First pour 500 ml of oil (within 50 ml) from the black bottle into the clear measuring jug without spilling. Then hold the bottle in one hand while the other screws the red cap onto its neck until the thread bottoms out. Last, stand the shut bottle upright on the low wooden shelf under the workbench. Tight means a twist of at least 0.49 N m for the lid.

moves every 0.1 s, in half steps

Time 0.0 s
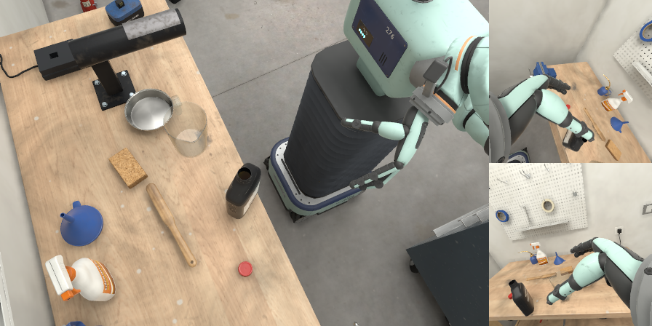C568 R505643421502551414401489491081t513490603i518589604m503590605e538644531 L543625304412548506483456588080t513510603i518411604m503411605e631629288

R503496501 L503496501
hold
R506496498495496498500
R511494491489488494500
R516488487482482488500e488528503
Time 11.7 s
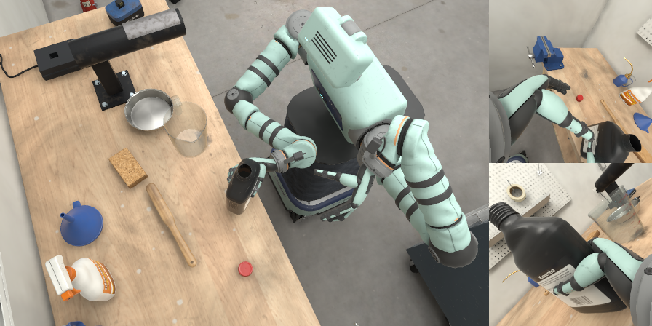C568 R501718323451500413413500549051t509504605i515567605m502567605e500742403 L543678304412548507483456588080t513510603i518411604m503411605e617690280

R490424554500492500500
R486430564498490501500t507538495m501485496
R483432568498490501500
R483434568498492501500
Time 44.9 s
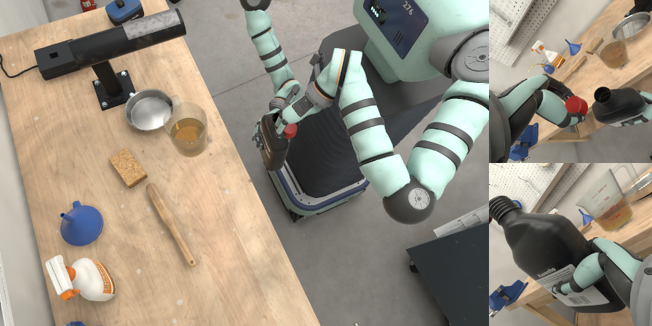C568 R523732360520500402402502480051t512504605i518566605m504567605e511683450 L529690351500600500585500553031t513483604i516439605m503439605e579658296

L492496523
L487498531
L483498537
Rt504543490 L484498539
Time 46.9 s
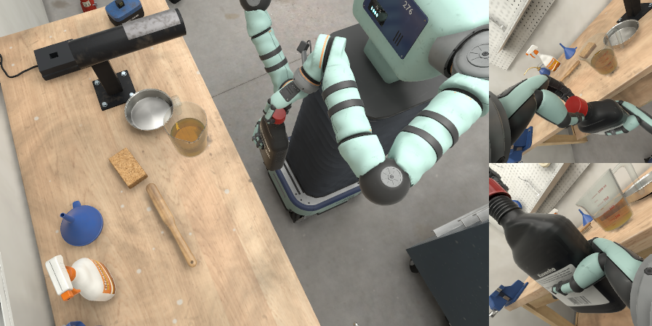C568 R523732360520500402402502480051t512504605i518566605m504567605e511683450 L524693362500600500585500553031t512483604i516439605m503439605e568656304

L503504501
L503506501
L503506501
L503506503
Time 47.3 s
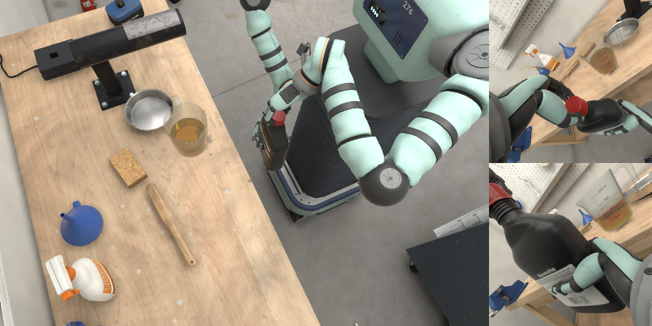C568 R523732360520500402402502480051t512504605i518566605m504567605e511683450 L524695362500600500585500553031t512483604i516439605m503439605e569657304

L503508503
L503508501
L503506501
L503504501
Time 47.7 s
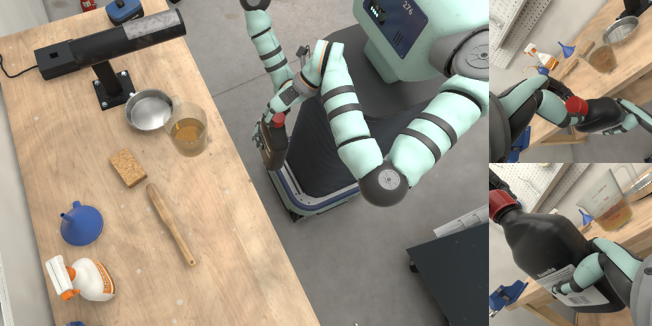C568 R523732360520500402402502480051t512504605i518566605m504567605e511683450 L524697362500600500585500553031t512483604i516439605m503439605e569659304

L501502502
L503504501
L503506501
L503508501t503461483m501513496
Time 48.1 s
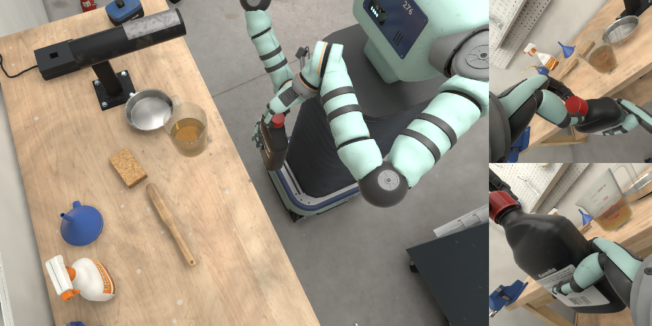C568 R523732360520500402402502480051t511504605i517566605m503567605e511683450 L523698362500600500585500552031t512483604i516439605m503439605e570660304

R503496501 L503496501
hold
L503498503
L503498503
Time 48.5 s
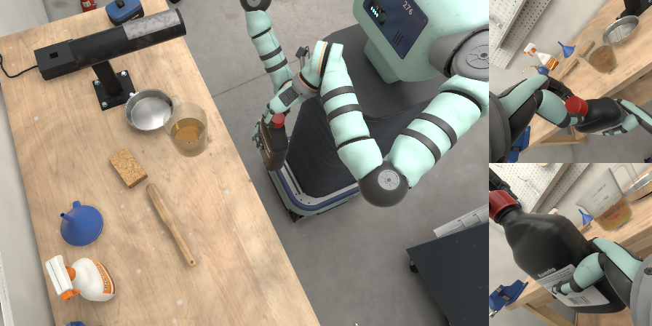C568 R523732360520500402402502480051t512504605i517566605m504567605e511683450 L523698362500600500585500553031t512483604i516439605m503439605e569660304

hold
hold
Rt504543490 L503500503500508500500
L503502503500520500500
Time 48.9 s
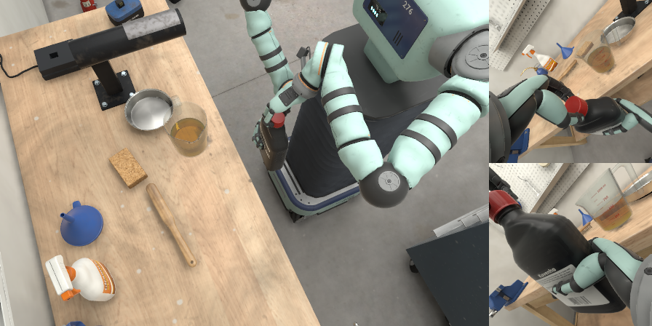C568 R523732360520500402402502480051t511504605i517566605m504567605e511683450 L523698362500600500587500549031t512483604i516439605m503439605e570661304

L504502500500550500500
L504500500500578500500
L506500500501590502500
L506500500501592502500
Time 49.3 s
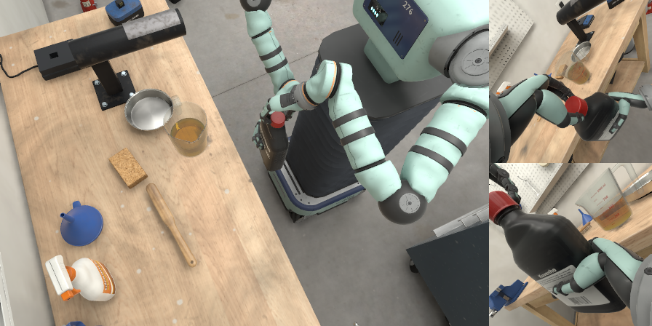C568 R523732360520500402402502480051t510504605i517566605m503567605e511683450 L524698362501600500600499493031t512483604i516439605m503439605e582670298

L504500500501592502500e553516476
L502500499502592499500
L502500499502592499500
L500500500503592501500e501504502
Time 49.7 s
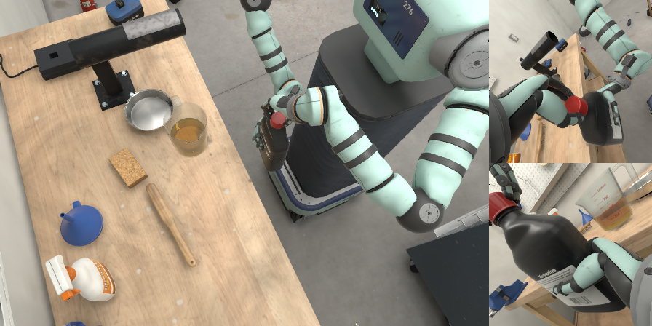C568 R523732360520500402402503480051t510504605i517566605m503567605e511683450 L525698361501600500571499430031t512483604i516439605m503439605e590670294

L500500500501592502500
L503500501501592502500e469504519
Rt507543490 L503498501500592500500
L500498500500592500500
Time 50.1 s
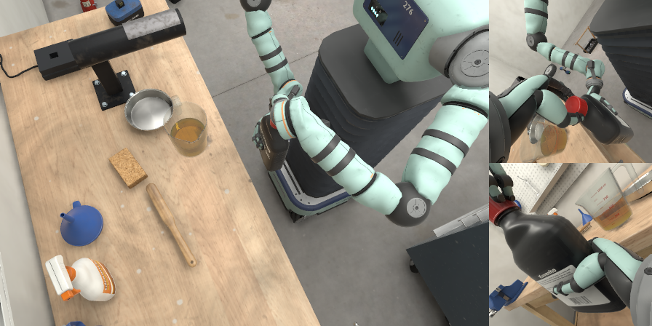C568 R523732360520500402402503480051t510504605i517567605m503567605e511683450 L525698361500600500509500400031t512483604i516439605m503439605e584670297

L500500500502592499500
L501500502500590500500
L501498502500574500500
L501498502500554500500
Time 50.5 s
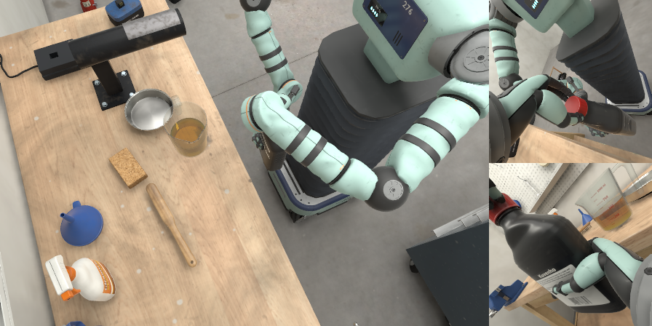C568 R523732360520500402402503480051t511504605i517567605m503567605e511683450 L524698361500600501451501413031t512483604i516439605m503439605e572665304

L501498502498530501500
L503498501498512501500
hold
hold
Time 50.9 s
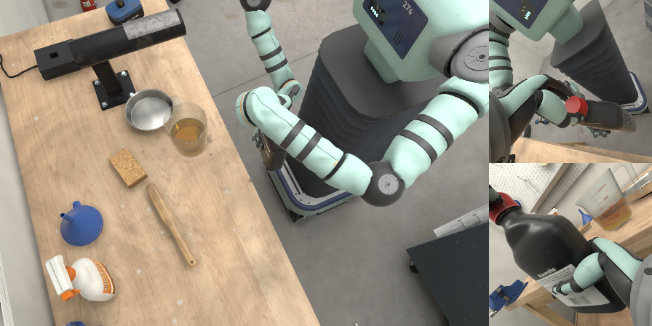C568 R523732360520500402402502480051t511504605i517567605m503567605e511683450 L524698361500600500443500418031t512483604i516439605m503439605e570664306

L503500501t503470489i500520494m501510497
Lt501489498i500507499m500504499
Lt500501500i500499500m500499500
Lt500501500i500499500m500499500
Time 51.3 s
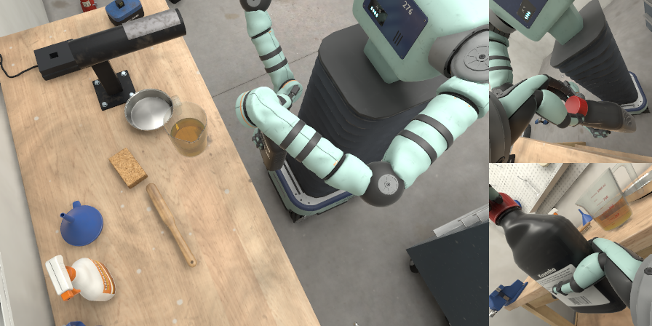C568 R523732360520500402402502480051t511504605i517567605m503567605e511683450 L524698361500600500443500418034t512485604i517437605m502438605e570664306

Lt500501500i500499500m500498500
Lt500502500i500498500m500498500
Lt500506500i500495500m500494500
Lt500511500i500488500m501489500
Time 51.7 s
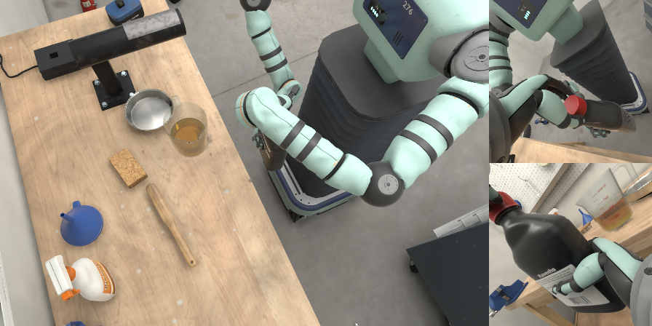C568 R523732360520500402402502480051t511504605i518566605m504567605e511683450 L524699360500600500443500418043t512488604i517433605m502433605e570664306

Li500488500m501490500
Lt501505500i501494500m501495500
Li501500500
Li501502500
